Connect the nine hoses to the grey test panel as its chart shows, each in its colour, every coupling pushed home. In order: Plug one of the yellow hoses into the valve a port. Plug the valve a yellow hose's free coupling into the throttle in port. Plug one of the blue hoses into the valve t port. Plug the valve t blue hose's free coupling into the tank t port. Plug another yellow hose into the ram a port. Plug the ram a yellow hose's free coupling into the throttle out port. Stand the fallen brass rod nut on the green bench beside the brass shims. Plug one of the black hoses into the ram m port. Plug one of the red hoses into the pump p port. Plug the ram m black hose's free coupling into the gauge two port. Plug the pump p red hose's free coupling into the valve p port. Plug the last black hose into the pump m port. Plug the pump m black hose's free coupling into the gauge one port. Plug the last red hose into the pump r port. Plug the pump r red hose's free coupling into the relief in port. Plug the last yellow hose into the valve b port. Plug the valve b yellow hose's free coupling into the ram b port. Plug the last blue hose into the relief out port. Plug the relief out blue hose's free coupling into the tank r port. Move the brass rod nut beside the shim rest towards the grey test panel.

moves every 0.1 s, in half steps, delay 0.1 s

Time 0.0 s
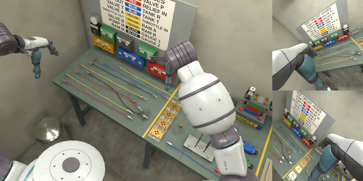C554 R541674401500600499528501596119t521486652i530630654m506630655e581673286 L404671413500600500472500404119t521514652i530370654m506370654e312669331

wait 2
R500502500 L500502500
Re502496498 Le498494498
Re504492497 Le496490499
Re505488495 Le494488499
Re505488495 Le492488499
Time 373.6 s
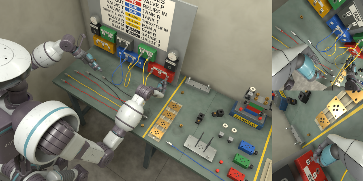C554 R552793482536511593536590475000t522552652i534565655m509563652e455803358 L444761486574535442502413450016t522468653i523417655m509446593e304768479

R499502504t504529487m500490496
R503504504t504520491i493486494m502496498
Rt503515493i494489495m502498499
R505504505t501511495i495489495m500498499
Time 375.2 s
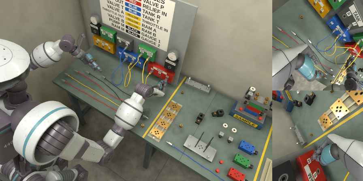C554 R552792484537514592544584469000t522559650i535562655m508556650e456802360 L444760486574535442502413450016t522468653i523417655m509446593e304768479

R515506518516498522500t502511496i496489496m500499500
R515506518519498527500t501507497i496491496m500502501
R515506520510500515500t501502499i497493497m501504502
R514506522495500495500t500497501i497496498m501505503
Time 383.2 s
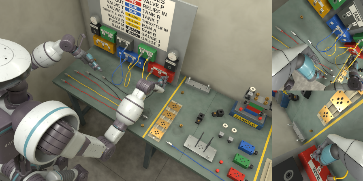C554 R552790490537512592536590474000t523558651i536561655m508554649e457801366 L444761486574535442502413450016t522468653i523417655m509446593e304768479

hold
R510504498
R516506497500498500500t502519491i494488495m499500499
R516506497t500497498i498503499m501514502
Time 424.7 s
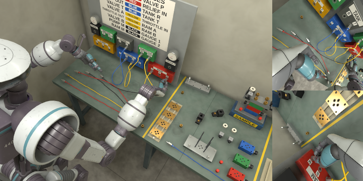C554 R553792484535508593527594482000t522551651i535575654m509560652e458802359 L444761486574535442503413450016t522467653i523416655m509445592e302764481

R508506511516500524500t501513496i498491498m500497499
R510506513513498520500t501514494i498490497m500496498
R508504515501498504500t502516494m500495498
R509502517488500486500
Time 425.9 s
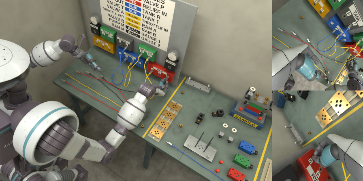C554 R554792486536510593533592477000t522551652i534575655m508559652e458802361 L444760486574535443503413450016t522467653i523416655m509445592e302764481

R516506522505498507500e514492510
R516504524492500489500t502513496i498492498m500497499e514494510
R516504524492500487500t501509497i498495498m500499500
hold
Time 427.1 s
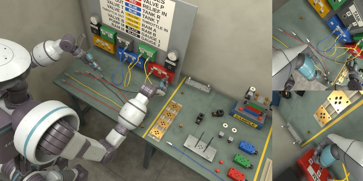C554 R554792486535508593528594481000t523549653i535574654m508557651e458801361 L444761486574535443503413450016t522467653i523416655m509445592e302764481

Rt501520493i497489497m500497499
R497502496t501521492i497489496m500496498
hold
Rt501523491i497486495m499494497
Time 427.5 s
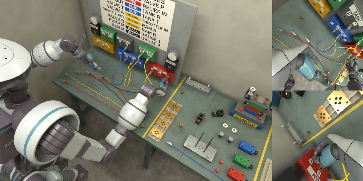C554 R554792486535508593528594482000t523550653i535575655m508557651e458802361 L444761486574535442503413450016t522467653i523416655m509445592e302764481

Lt500505501i500493501
Rt501524490 Lt499519502i498478502
Rt502525489i496486495m500493496 Lt500535501i499466500
Lt500538498i499464497
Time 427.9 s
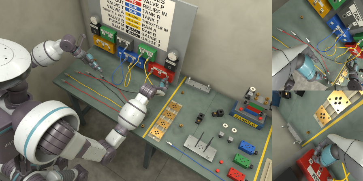C554 R554792486535508593528594482000t523550653i535574655m508557651e458802361 L444761486574535442503413450035t521479655i521401657m509445593e302764481

Rt502527489i496485495 Lt501529496i501476496
Rt501528487i496484494m498492496
Rt500530487i496483494
hold
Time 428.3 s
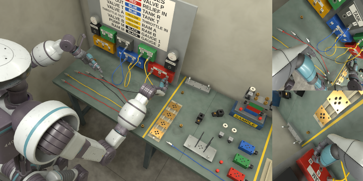C554 R554792486535507593528594482000t525550653i535575655m510557651e458802361 L444761486574535442503413450084t522512652i522371653m509445593e302764481

Ri496483494 Lt500493501i500501500
Rt499520491i496489496m499499498 Lt499489501i499505501
R500504498498500502500t498499498i498500499m500514502 Lt499488501i499507501
Rt497485500i499507499m501522503 Lt500489500i500509501
Rt497482501i500508500m501523504 Lt500489500i500510500
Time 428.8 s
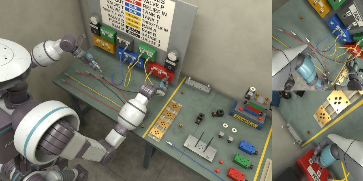C554 R554792486535508593527594482000t524549652i535577655m509560650e458802361 L444761486574535442503413450070t521502653i521377654m509445593e302764481

Rt497484501i499507499m501526504 Lt500489500i500510500
R501498496t499493500i499503500m499512501 Lt500491499i500510500
R505494479t500499500i499500500m499503500 L503498508506502501500t501490493i500510500
R507488456500498498500m500497500 L506498513517504503500t502489485i500511494
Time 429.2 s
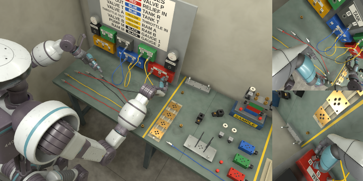C554 R554792485535508593527594481032t521532653i534584654m509586654e458802360 L444761486574535442503413450053t521490653i521389654m509445593e302764481

R505480432498490498500m500497500e524504433 L509494519525504506500t502490482i501511488
R501472417496482499500e538500411 L511494520532506507500t501494487i502509484
R492466412495472497500e546494397 L514492524536506508500t501494494i503508487
R482466414493464497500e549488391 L514494526538506508500t500494499i502509493
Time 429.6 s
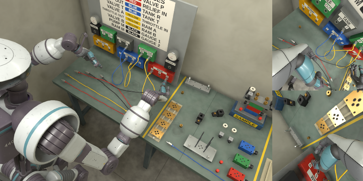C554 R554787470527510596530594482030t521533653i533583654m509583654e462803348 L446760491569550448504425434031t524476634i524406640m509445593e305761485

R476464417493462497500e553480390 L514494526538506508500t500496500i501509498
R475462421493460495500 L514494526536506508500t500496500i500503500
R474462429491460495500 L514494526536504508500t500495500i500503500
R471458444491460497500 L514494526537504506500t501500499i501505499
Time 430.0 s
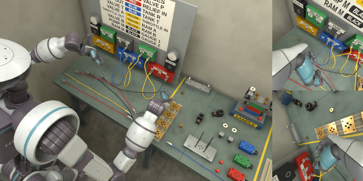C554 R549781455505514599536592486030t521533653i533583654m509583654e472799326 L449760497564565459504443418021t524471634i525414636m509445593e310757490

R465450471491460497500 L514494524537506506500t501492497i502515495m500500497
R459446496491460497500 L514496524536506508500t500501500i500501500m499500500
R452448514491462495500 L514496526536504508500t500498500i500499500m500500501
R444456519491462495500 L514498526537504506500t500501501i499493502
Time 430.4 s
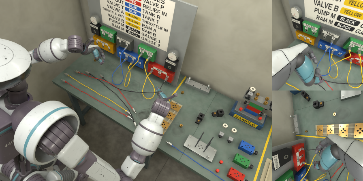C554 R539769448475521595542590491030t521533653i533583654m509583654e485792316 L451759504558579478503471404013t524467633i526422634m508445591e314753493

R435468512491462497500 L514498524537504506500m500500501
R428478504491462497500 L512496524537504506500
R422490496491460497500 L512498524535506506500e506486511
R422494492491460497500 L508504527536508508500e502484510
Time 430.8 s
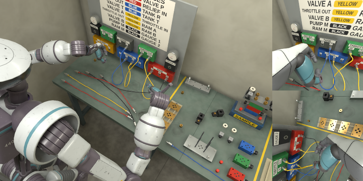C554 R524764449452527583546589498030t521533653i533583654m509583654e494786317 L454758510552585499500498400015t525467633i526417635m508445593e317751495

R422498492489462496500 L501516532532510513500e493484507
R422502496489462496500 L493530533525514518500e483484505
R432510503491466497500 L483540531515516520500e476482504
R442514507494472499500 L478542528507514519500e472484504
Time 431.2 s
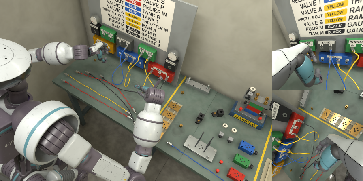C554 R506764447432534565549587504030t521533653i533583654m509583654e499782317 L453763517543589513490519402015t525467633i526417635m508445593e316748497

R457514507496478499500 L481532519502510514500e480486503
R472508504496486499500 L488522512502508510500
R488504502498492500500 L495510505501504506500
L498504500
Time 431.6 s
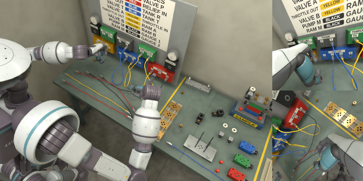C554 R498766447425537554549587508030t521533653i533583654m509583654e500782320 L449769521535593512481520404015t525467633i526417635m508445593e312745498

hold
hold
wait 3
L502498500
hold
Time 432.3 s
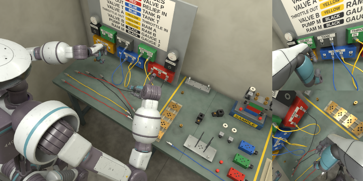C554 R498767447424537554548587509030t521533653i533583654m509583654e500781320 L449769521534593512481520404015t525467633i526417635m508445593e311745498

hold
hold
Le501514492
Le505540479
Le509558468
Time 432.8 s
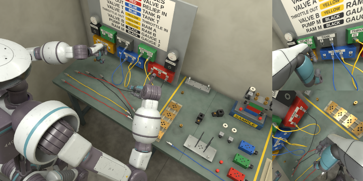C554 R498767447424537554548587509030t521533653i533583654m509583654e500781320 L450769521534593512481520404015t525467633i526417635m508445593e312746497

Le512566462
Le516566459
Le519566456
Le523564454
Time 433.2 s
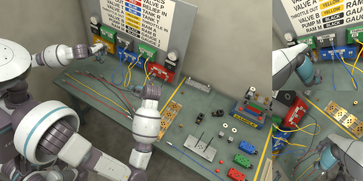C554 R498767447424537554548587509030t521533653i533583654m509583654e500781320 L449769521534593512481519404015t525467633i526417635m508445593e315758490

Le527564451
L500500500e528562449
Le532562444
Le537560443
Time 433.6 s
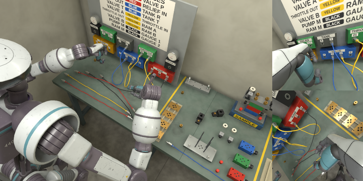C554 R498767447424537554548587509030t521533653i533583654m509583654e500781320 L450769521534593512481519404015t525467633i526417635m508445593e320772479

L500502500e539558441
Le543554438
L500498502e547550438
Le550548435
